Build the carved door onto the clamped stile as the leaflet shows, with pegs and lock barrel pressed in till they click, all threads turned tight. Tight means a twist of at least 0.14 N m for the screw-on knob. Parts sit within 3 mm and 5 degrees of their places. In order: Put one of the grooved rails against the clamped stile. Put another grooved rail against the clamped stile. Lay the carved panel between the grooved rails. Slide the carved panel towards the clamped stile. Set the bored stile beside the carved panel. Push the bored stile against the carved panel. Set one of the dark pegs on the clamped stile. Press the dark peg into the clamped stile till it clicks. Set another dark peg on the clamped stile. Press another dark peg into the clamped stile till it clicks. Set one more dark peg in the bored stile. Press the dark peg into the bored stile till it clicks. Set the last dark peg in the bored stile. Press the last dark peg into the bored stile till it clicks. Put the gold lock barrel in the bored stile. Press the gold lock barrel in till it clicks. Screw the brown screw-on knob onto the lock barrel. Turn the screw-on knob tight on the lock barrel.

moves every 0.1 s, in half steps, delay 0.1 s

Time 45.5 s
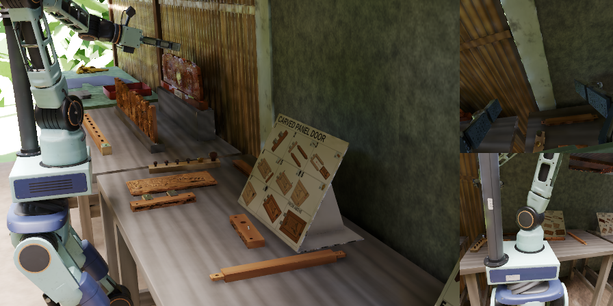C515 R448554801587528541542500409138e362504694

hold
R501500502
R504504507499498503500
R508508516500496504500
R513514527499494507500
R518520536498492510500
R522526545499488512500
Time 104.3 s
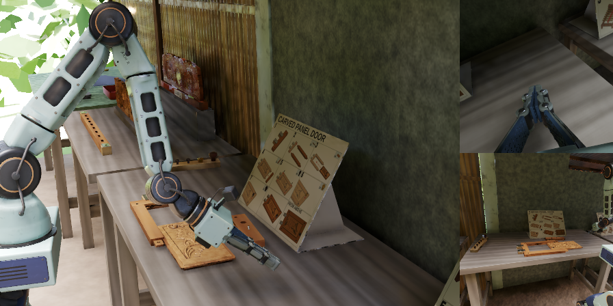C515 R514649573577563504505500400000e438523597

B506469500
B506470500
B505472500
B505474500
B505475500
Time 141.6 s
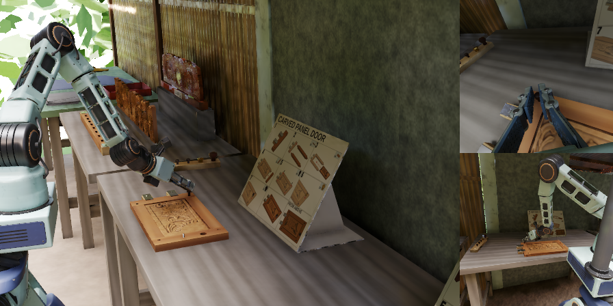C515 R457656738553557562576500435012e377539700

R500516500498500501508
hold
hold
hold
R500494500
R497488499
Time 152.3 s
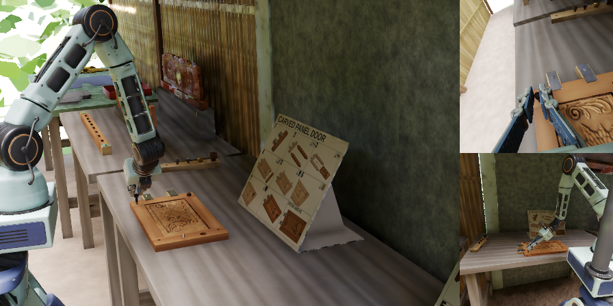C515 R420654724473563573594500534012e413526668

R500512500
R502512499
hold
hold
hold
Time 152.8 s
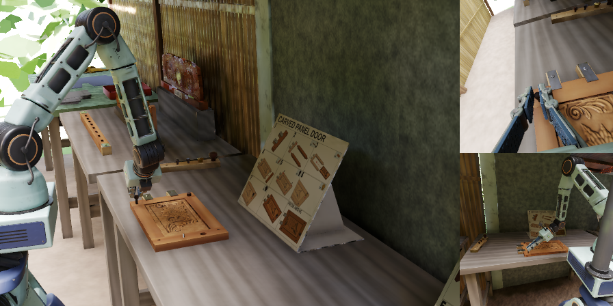C515 R420654724473562574594500534012e415527668

R500506500
R500498500
R500492500
R500486500
hold
hold
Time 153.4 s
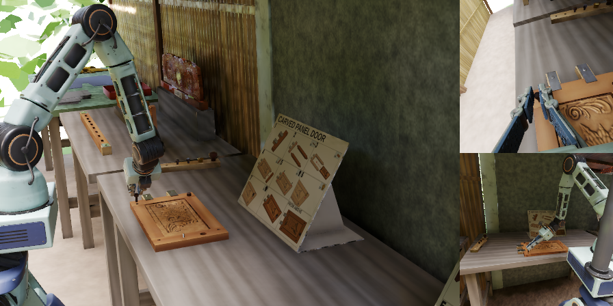C515 R420653724473563573594500534012e412525667

hold
R502502499
R501506497
R501510497
R499512498
R500512500
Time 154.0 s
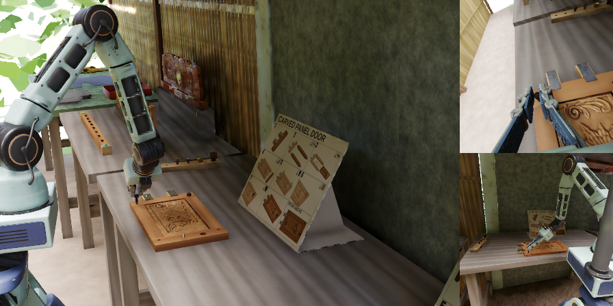C515 R420654723473563573594500534012e414526668

R502510499
hold
hold
R500504500
R501498502
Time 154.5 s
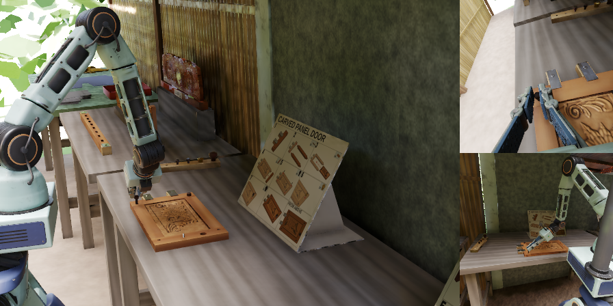C515 R420654723473562573594500534012e414527668

R501492502
R500486500
hold
hold
hold
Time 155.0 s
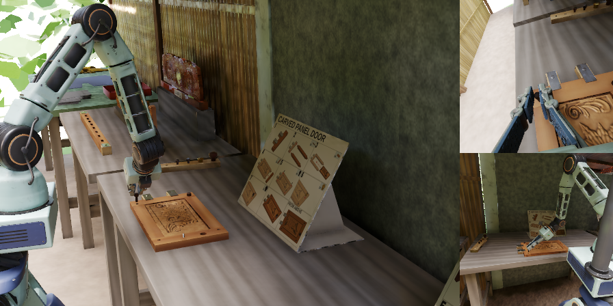C515 R420653723473563573594500534012e413525667

R499502503
R500506504
R500510504
R499512503
R500510500
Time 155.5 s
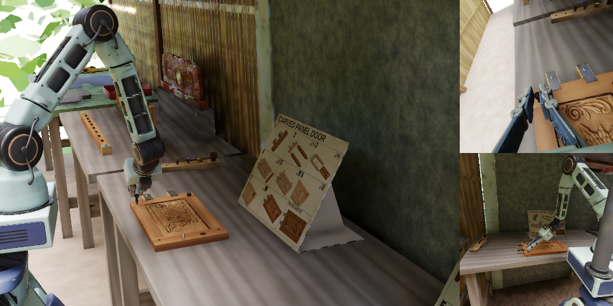C515 R420654724473563573594500534012e414526668

R500510500
hold
R500510500
hold
hold
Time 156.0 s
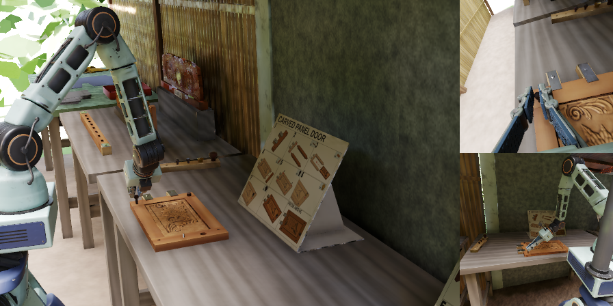C515 R420654724473562573594500534012e414527668

R500504500
R500498500e491494504
R500492500
R501488502
R502492499
hold
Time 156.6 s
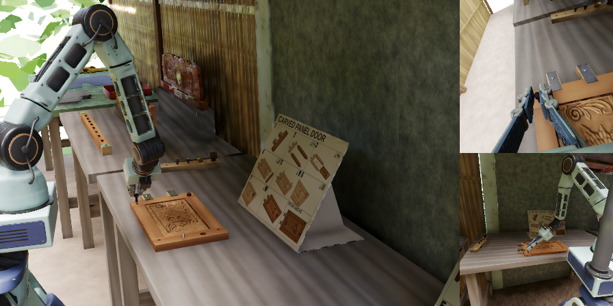C515 R420653724473563573594500534012e412525668

hold
hold
R499502498
R496506497
R496510497
R499512498
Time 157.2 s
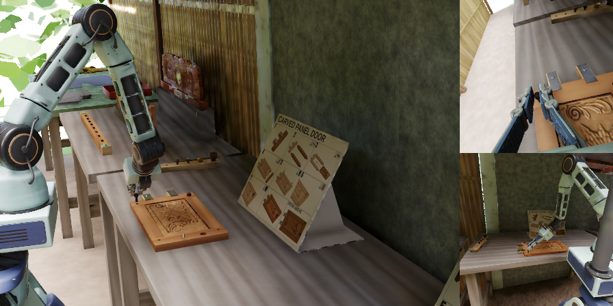C515 R420654724473563573594500534012e413526668

R502512499
R502510499
hold
hold
R501504502
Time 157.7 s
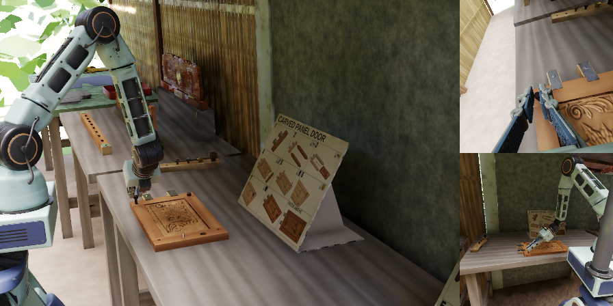C515 R420654724473562574594500534012e414527669

R501498502
R501492502
R500486500
hold
hold
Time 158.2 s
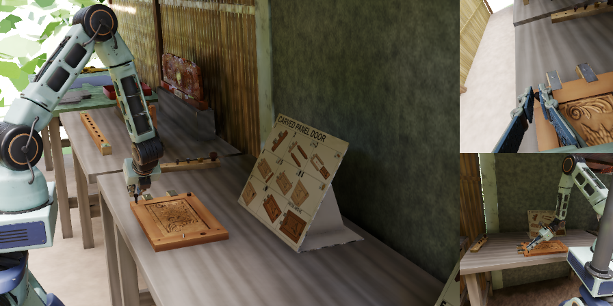C515 R420653724474563573594500534012e412525668

hold
hold
R503502501
R504506505
R504510503
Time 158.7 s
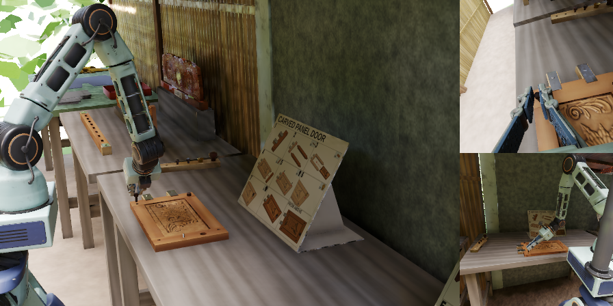C515 R420653724473563573594500534012e413525668

R503512501
R502512499
R500510500
hold
R501502502
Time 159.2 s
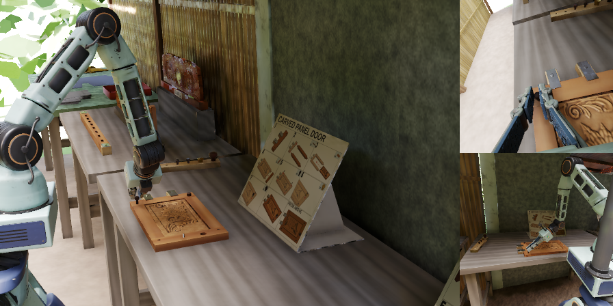C515 R420656724473563573594501534012e415527669

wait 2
R501508502
R501516502500500500510
R500514500500500500508
R501510502
hold
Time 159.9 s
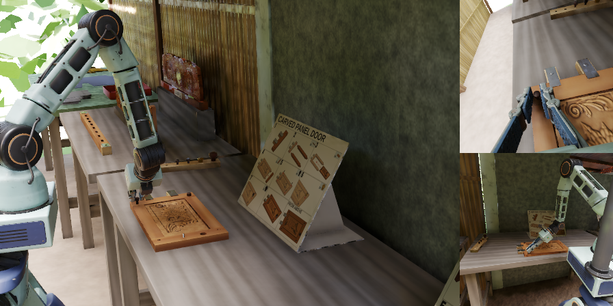C515 R421658724473563573594501534020e416529670

R499498498
R499494498
R499488498
R499484498
R497486499
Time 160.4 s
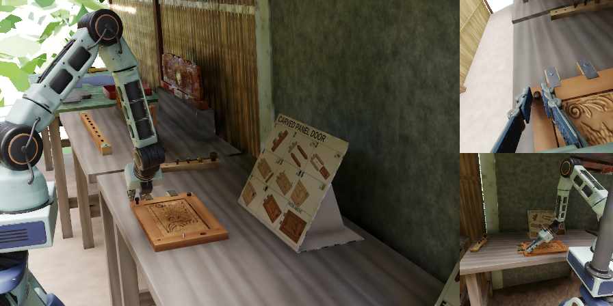C515 R420656724473563573594501534020e415527669

R497492499
hold
hold
R500500500500500500479
hold
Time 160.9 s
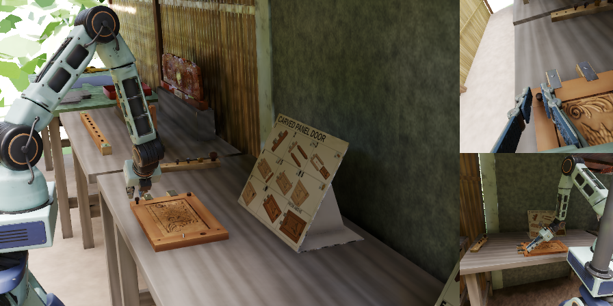C515 R420655724473563573594501534019e414526669

hold
hold
hold
hold
hold
R502506499
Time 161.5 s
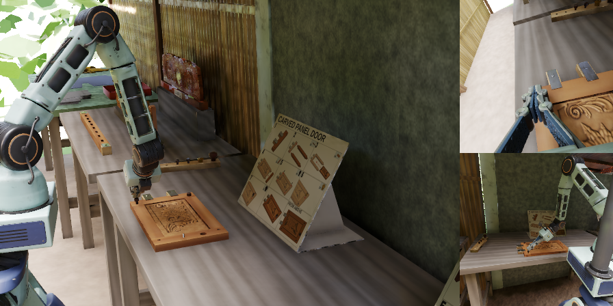C515 R420655724473563573594501534000e414526669

R502514499
R500520500
R500524500
R499526498
R499528498
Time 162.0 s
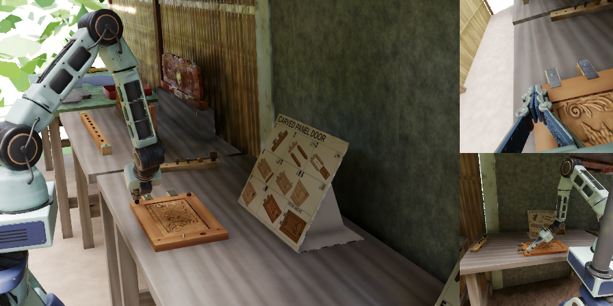C515 R420657724473562574594500534000e417529670

R497522499
hold
R498522501
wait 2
R498516501
R498508501
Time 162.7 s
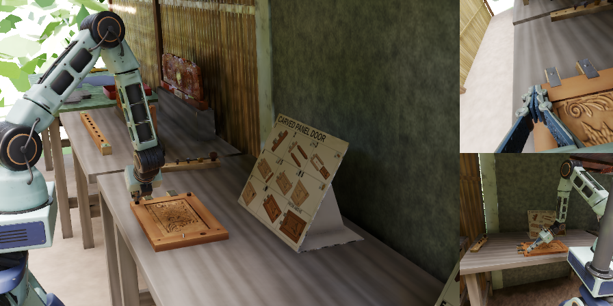C515 R420658724473562574594500534000e417530670

R499494507496502500500
R502480517497502499520
R506472539500506500500
R511478559500510500500e470488512
R515488580500512500500
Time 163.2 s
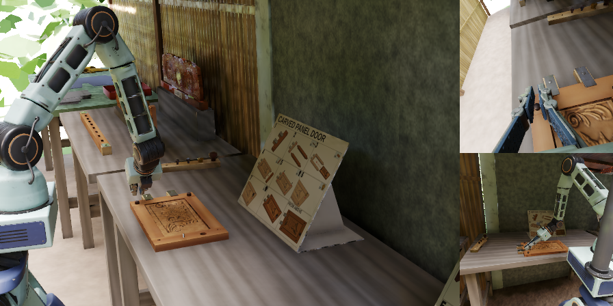C515 R422653731476563574595501530023e412526670

R518494596500514500500
R520498599500516500500
R520498599500516500500
R518498600500516500500
R519498602499518498500
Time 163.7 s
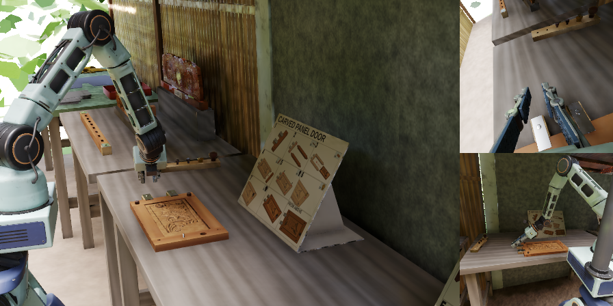C515 R429652761487563576599501515026e408530679

R518498600501518497500
R519498602502516499500
R521498601500516500500
R521498601499518498500
R520498599501518497500
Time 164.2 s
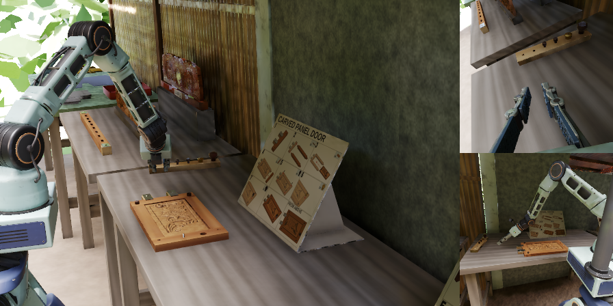C515 R434651788499564577600501500026e405537688

R519498602502516499500
R521498601500518500500
R520498599500518500500
R518500591501514497500
R519500580501512497500e498556532
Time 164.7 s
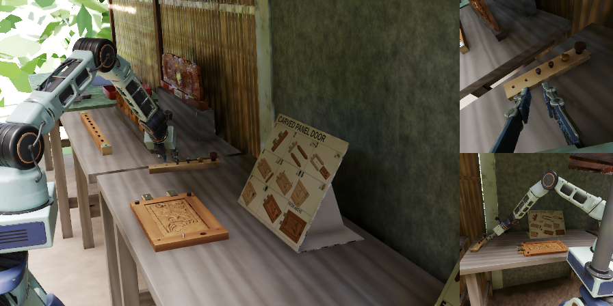C515 R439651812509564576599501488026e406551697

R517498561502510499500e487544529
R511498541502508499500e481530525
R507498519e488514512
Re497506504
hold
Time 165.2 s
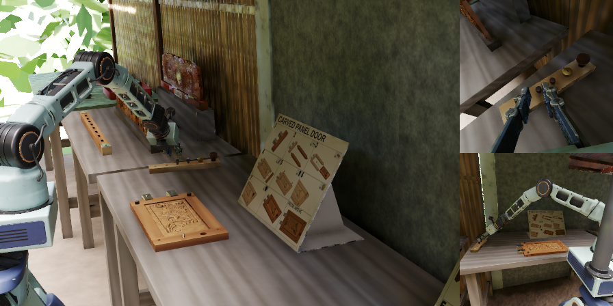C515 R442651821513563576598500482026e402557702

hold
R501500502
hold
R501504506
R503510514
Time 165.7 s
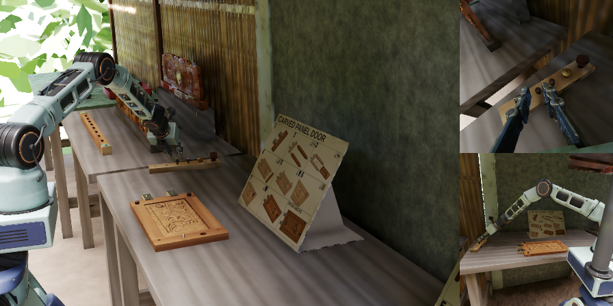C515 R442651822514563576598500482026e402558702

R505518524
R505524529
R504522522
R502516513
R503508505
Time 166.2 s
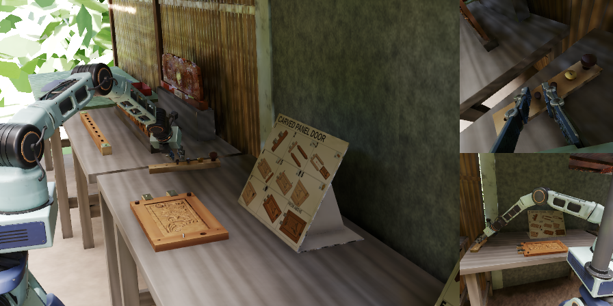C515 R443656827513564576598500482026e399567707

hold
R500500500
hold
R500500500500500500481
hold
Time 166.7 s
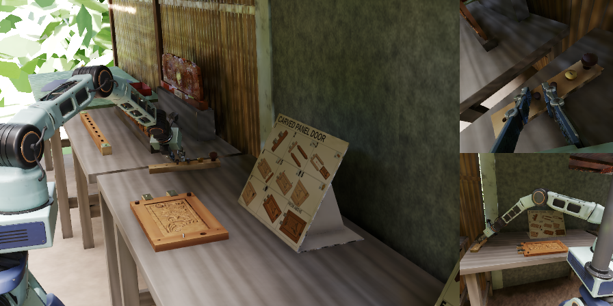C515 R443657828514563576598500482026e399568707

hold
hold
hold
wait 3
R500496500
R500490500
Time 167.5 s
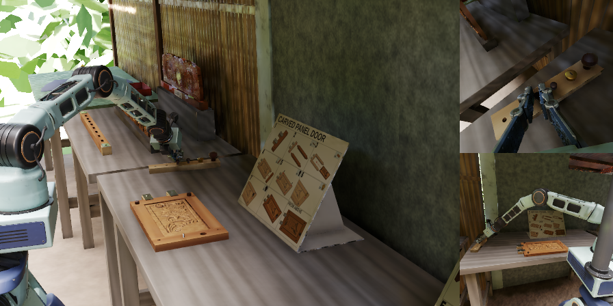C515 R443656828514563576598500482012e399567707

R500480500
R502476495
R506476479500502500500
R510478462
R520486441500502500500
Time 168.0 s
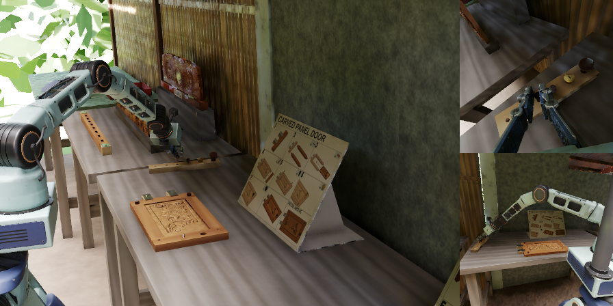C515 R444650823515563576598500481012e401560704

R525494423498502501500e550444451
R532500411498502501500e518442460
R537500404498504501500
R543502401500504500500
R549502400500504500500
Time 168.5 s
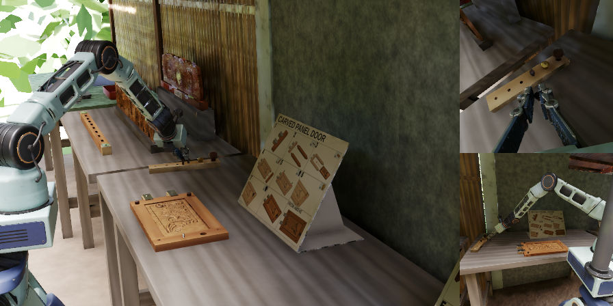C515 R452649802517563576598500478012e405545694

R552502401498506501500
R550500402498506501500
R549500400500504500500
R549500400500504500500
R546500404498504501500
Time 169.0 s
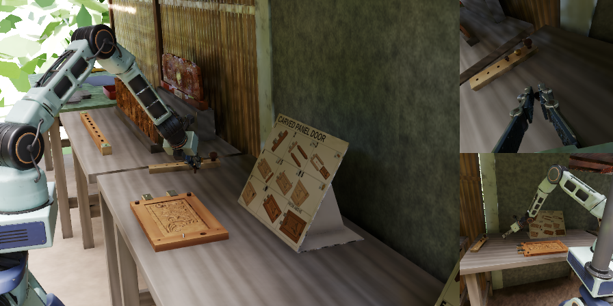C515 R465649772521563575596500473012e408537685

R544500403498504501500
R535502403500504500500
R528500399500506500500
R521500394500506500500
R516500392500504500500
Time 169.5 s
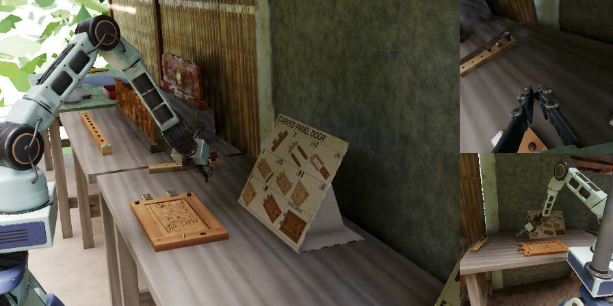C515 R473649744525563574595500468012e413531676

R513502395498504501500
R512500394498504501500
R512500394500504500500
R514500393500504500500
R514502393500504500500
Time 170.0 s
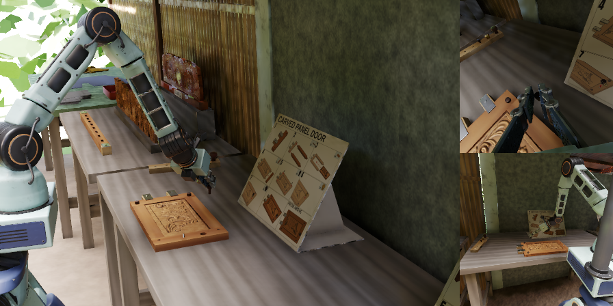C515 R476649715528563572593500464012e417527665

R511500396501504502500
R512500394498504501500
R514500393498504501500
R515502395500504500500
R517506394500504500500
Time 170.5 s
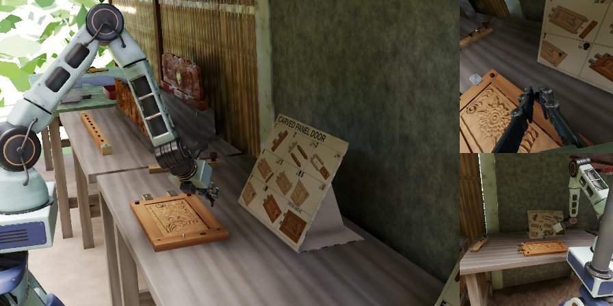C515 R478649686531563571592500461012e423526654

R517508403500504500500
R518510413500504500500
R516512432500504500500
R512508456
R506504479
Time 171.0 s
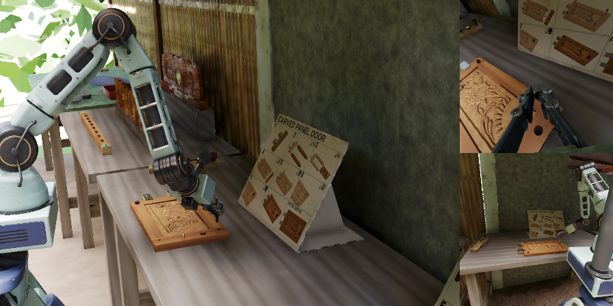C515 R482652665533563571591500458012e430530644

R502502495
R502502499498502501500
hold
R500498500500500500500
hold
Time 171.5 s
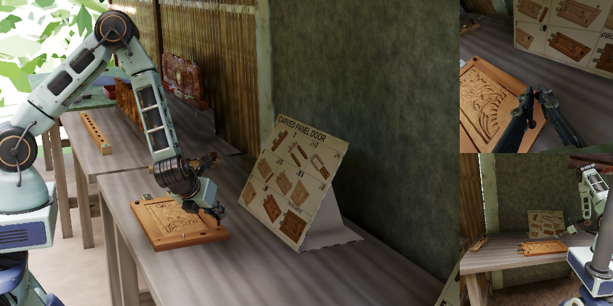C515 R482652664533564570590500457012e430530644

R499504498
R499510498
R499512498
R499512498
R499512498
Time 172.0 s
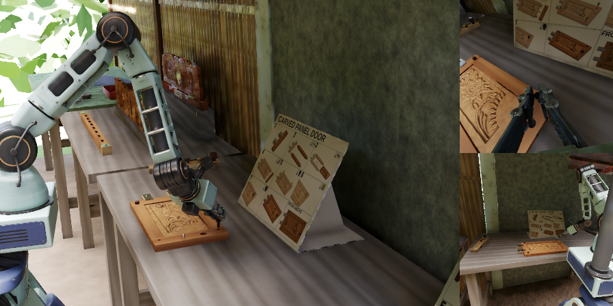C515 R482654663533563570590500457012e432531644

R500512500
hold
hold
hold
hold
hold
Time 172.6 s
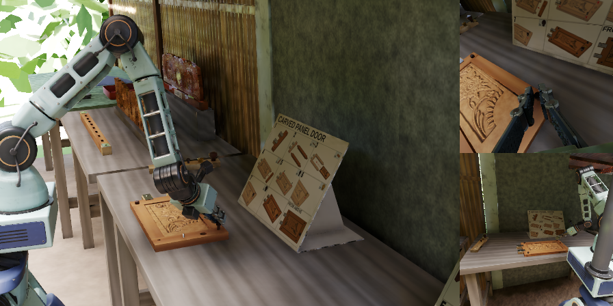C515 R482655663533563570590500457012e433533644

R498500501
hold
hold
R499508503
R499516503500500500510
R498514501500500500508
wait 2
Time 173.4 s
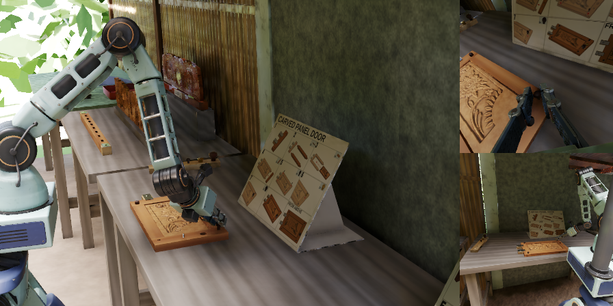C515 R481658664533563570590500457023e434534644

hold
R502494499
R500488500e492492506
R499484498
R500484500
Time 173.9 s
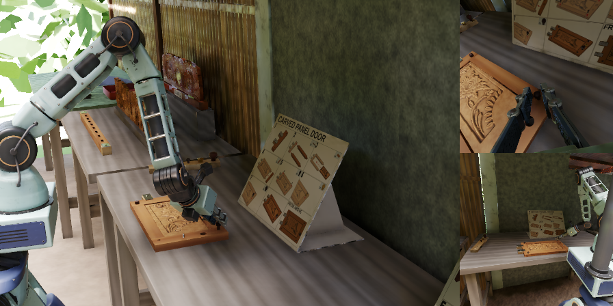C515 R481656664533563570590500457021e433533645

hold
hold
R500500500
R500500500500500500479
hold
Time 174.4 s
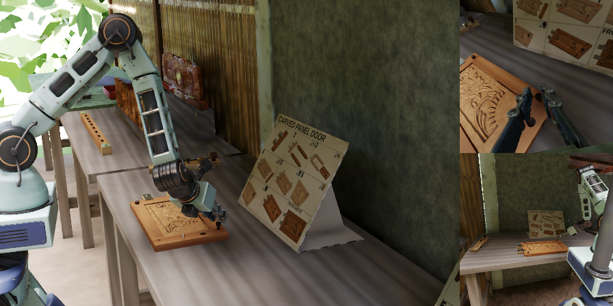C515 R481654664533563570590500457020e432532645

hold
hold
hold
hold
R500504500
R500510500
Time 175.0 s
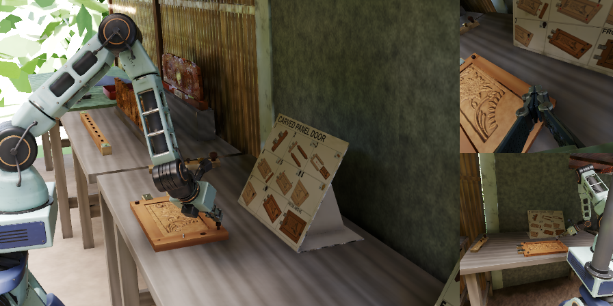C515 R481654664533563570590500457000e432532645

R500516500
R500524500
R500526500
R498528501
R498528501
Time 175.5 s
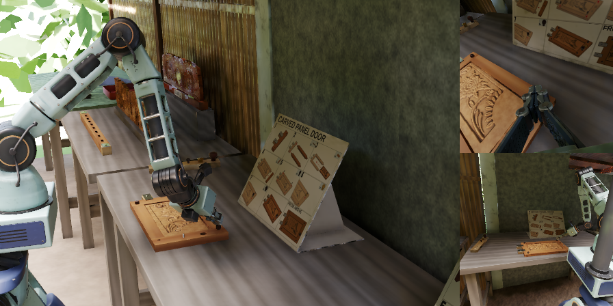C515 R481657663534562571590500457000e435535645

hold
hold
R499512503
R499504503
R497490508
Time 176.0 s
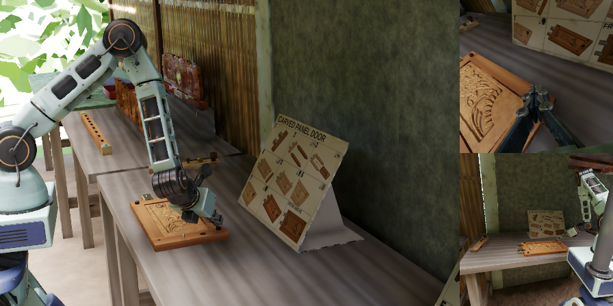C515 R481657663533563570590500457000e435534645

R495476518
R489472537
R483478555500500500526
R477488576
R473494587
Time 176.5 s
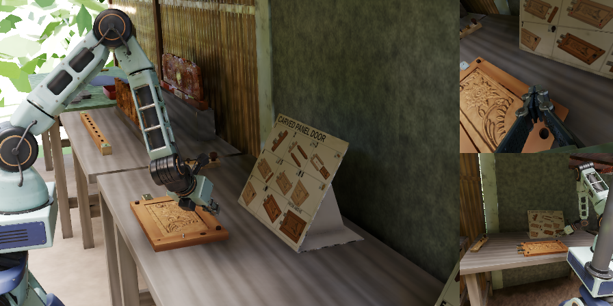C515 R478652678533563570590500457014e427528650

R471498586
R475496577e470490539
R482496558
R487498537
R495500516
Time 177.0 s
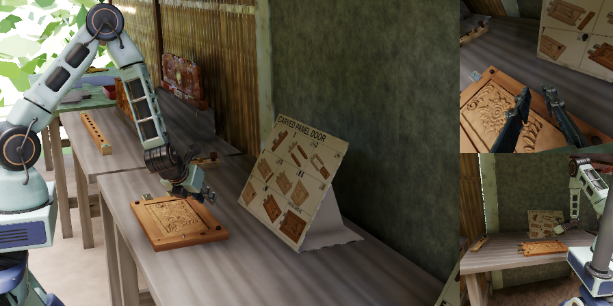C515 R473651694533563570590500457026e420525658

R498500505
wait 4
R502500499
hold
hold
hold
B500501500
B500503500
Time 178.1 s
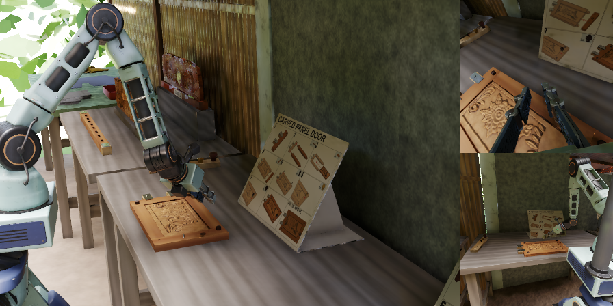C515 R473651694533563570590500457026e420525658

B500506500
R500500500 B500510500
B501513500
B501516500
B501519500
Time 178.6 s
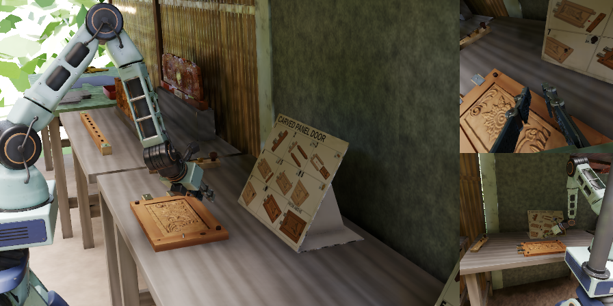C515 R472651700533563570590500457026e419525664

B501522500
B501524500
B501527500
B501530500
B501532500
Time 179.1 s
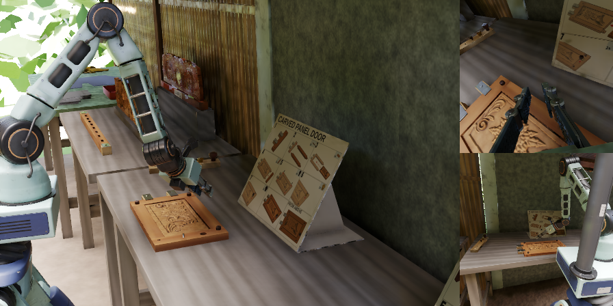C515 R470651712533563570590500457026e417525678

B501532500
B501535500
B501536501
B501537501
B501538500
